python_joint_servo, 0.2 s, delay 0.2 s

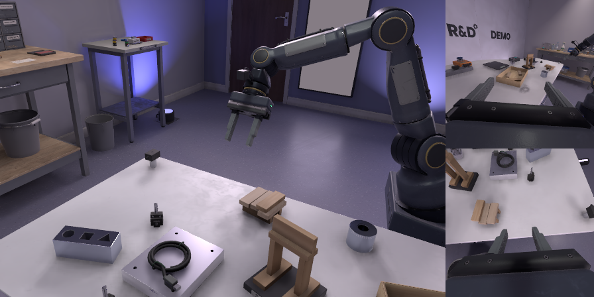R joints 54 6 -30 84 41 66 90, 248 -657 126, 60 -9 -80, -15 -99 -1, 52. L joints 15 2 -15 125 72 78 45, 386 174 185, 45 -89 -7, -89 -45 0, 110. Torso joints 405. Base. Camera 1036 -404 493, -84 -32 -43, -37 93 3
right.servo_j([0.940, 0.111, -0.530, 1.474, 0.717, 1.144, 1.562])
right.gripper.move(0.052)
left.servo_j([0.260, 0.037, -0.266, 2.185, 1.258, 1.367, 0.781])
left.gripper.move(0.110)
torso.move(0.405)
base.move(0.000, 0.000, 0.000)

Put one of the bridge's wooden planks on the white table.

right.servo_j([0.770, -0.071, -0.401, 1.730, 0.533, 0.835, 1.847])
right.gripper.move(0.046)
